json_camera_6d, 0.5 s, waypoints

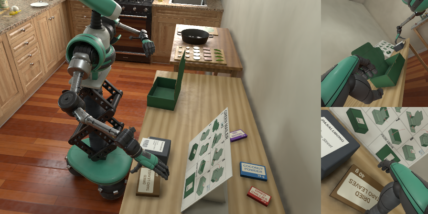R -48 294 1112, -4 87 49, 100 6 -2, 96, tips 15 -28 113, 21 121 114, 4 122 115, -13 122 112, -29 118 91. L -95 -390 1891, 17 98 -6, -27 11 96, 39, tips 15 -20 124, 21 -74 125, 4 -74 125, -13 -74 121, -27 -77 110. Base. Camera 935, 5 -82 -57
{"right": {"position": [-0.048, 0.294, 1.112], "rotation": [0.052, -0.487, 0.872, 0.998, 0.063, -0.024], "gripper": 0.096, "thumb": [0.015, -0.028, 0.113], "index": [0.021, 0.121, 0.114], "middle": [0.004, 0.122, 0.115], "ring": [-0.013, 0.122, 0.112], "little": [-0.029, 0.118, 0.091]}, "left": {"position": [-0.095, -0.390, 1.891], "rotation": [-0.948, 0.145, -0.283, -0.269, 0.109, 0.957], "gripper": 0.039, "thumb": [0.015, -0.020, 0.124], "index": [0.021, -0.074, 0.125], "middle": [0.004, -0.074, 0.125], "ring": [-0.013, -0.074, 0.121], "little": [-0.027, -0.077, 0.110]}, "base": [0.000, 0.000, 0.000]}

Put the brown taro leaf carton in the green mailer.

{"right": {"position": [-0.050, 0.342, 1.144], "rotation": [0.051, -0.484, 0.874, 0.998, 0.061, -0.025], "gripper": 0.096, "thumb": [0.015, -0.025, 0.115], "index": [0.021, 0.118, 0.117], "middle": [0.004, 0.119, 0.118], "ring": [-0.013, 0.119, 0.114], "little": [-0.028, 0.116, 0.093]}, "left": {"position": [-0.095, -0.390, 1.891], "rotation": [-0.948, 0.145, -0.283, -0.269, 0.109, 0.957], "gripper": 0.039, "thumb": [0.015, -0.021, 0.124], "index": [0.021, -0.074, 0.125], "middle": [0.004, -0.074, 0.125], "ring": [-0.013, -0.074, 0.121], "little": [-0.027, -0.076, 0.110]}, "base": [0.000, 0.000, 0.000]}
